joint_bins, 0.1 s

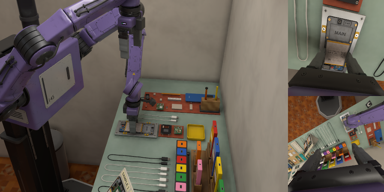R joints 143 -2 76 58 93 134 -168, 419 60 493, 0 0 -100, 0 100 0, 94. L joints 132 23 19 130 -72 -34 -79, 358 193 29, 0 0 -100, 28 -96 0, 62. Torso joints 749. Base. Camera 837 -819 955, -32 76 -56, 92 39 0

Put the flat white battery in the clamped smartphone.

128 128 128 129 128 128 129 255 128 128 128 128 128 128 128 149 128 128 128 128
